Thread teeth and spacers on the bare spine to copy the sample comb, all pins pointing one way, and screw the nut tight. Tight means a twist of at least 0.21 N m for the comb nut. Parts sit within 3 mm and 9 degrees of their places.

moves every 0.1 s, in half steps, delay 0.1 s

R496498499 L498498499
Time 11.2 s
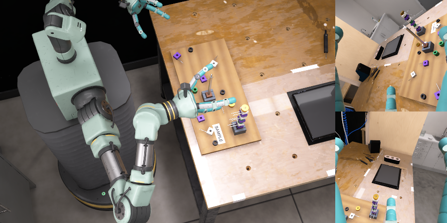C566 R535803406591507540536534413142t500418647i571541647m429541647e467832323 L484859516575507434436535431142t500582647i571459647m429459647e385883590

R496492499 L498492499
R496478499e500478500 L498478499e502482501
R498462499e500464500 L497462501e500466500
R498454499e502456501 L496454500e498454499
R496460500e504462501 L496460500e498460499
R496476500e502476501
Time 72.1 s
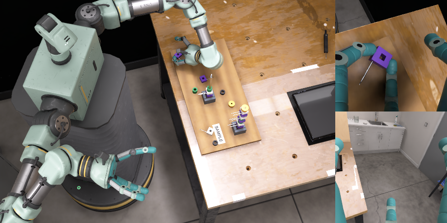C566 R480796336598507479478534409142t500418647i571541647m429541647e375825308 L507927521445563555483427566054t500562647i529483646m491496647e508844532

L510462478480520497500
L519448462469534492500
L525434452460548492500
L531422441457560488500
L533414435457568488500e490456522
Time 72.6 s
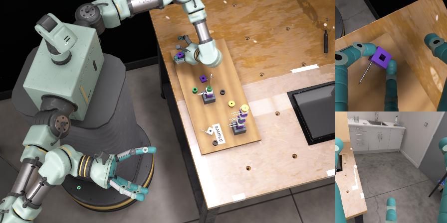C566 R480796336598507479478534409142t500418647i571541647m429541647e375825308 L510920516455572553491437577054t500562647i529483646m491495647e507838535

L535410430463574486500e492460514
L535408430465576485500
L536408428472578483500
L535410430477580483500
L535410430484582481500
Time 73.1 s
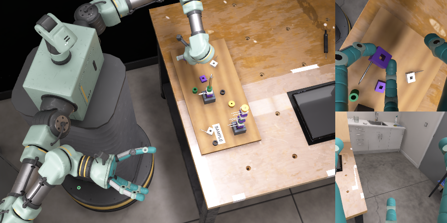C566 R480796336598507479478534409142t500418647i571541647m429541647e376825308 L518904502487588547528458586054t500562647i529483646m491495647e506830539

L533412429489582479500
L534414427494582476500
L532416427499582474500
L530422426506582472500e511488466
L530426426513582471500e513494460
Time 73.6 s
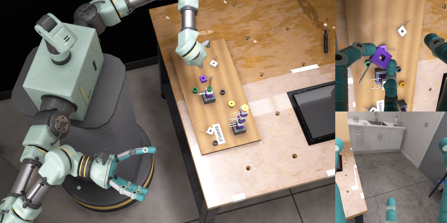C566 R480796336598507479478534409142t500418647i571541647m429541647e376825308 L526888488524590537565457563054t500562647i529483646m491495647e506823535

L529434423520580469500e517502455
L530444421525576467500
L528456421528572466500
L527468423532566467500
L523482434530556471500e515512444
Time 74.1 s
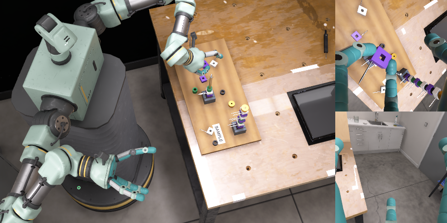C566 R480796336598507479478535409142t500418647i571541647m429541647e375825308 L534875472558577525576437517054t500562647i529483646m491495647e509822526

L518490447527544474500e512514451
L510496467518530481500e507508471
Le504510484
L500498496
hold
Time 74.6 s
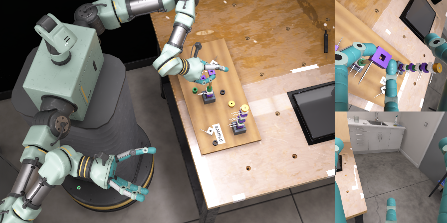C566 R480796336598507479478535409142t500418647i571541647m429541647e375825308 L538873461575563518566426485054t500562647i529483646m491495647e511824518

hold
hold
L499500502496498500500
L499504504492496499500
L499512504492496499500
L499520504
